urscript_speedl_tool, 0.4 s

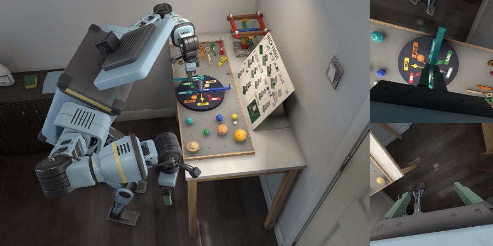R -67 978 539, 0 100 0, -18 0 -98, 110. L -4 1165 1250, -1 100 0, -10 0 99, 11. Base. Camera 1299, -2 77 63, 100 3 0

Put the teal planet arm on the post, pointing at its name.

speedl(in_tool([0.000, 0.000, 0.000, 0.00, 0.00, 0.00]), a=5) # right
rq_move(0) # right
speedl(in_tool([0.000, 0.001, 0.119, 0.00, 0.00, 0.00]), a=5) # left
rq_move(239) # left
set_base([0.000, 0.000, 0.000])
